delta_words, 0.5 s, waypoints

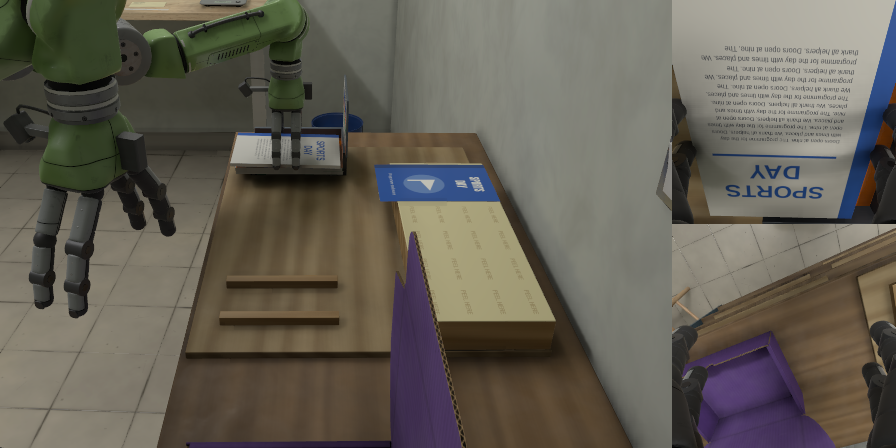R -215 378 579, 0 100 0, 34 0 94, 126, tips 18 -74 147, 18 74 147, -18 74 147, -18 -74 147. L -88 579 1293, 0 100 0, -3 0 100, 126, tips 19 80 143, 18 -79 143, -18 -79 143, -18 80 143. Base. Camera 644, 1 50 86, 100 -2 0

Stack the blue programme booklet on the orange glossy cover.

R right 0 tipaway 0 L right 7 down 14 tipaway 0t500493503i500510504m500510504r500490504 B500500500
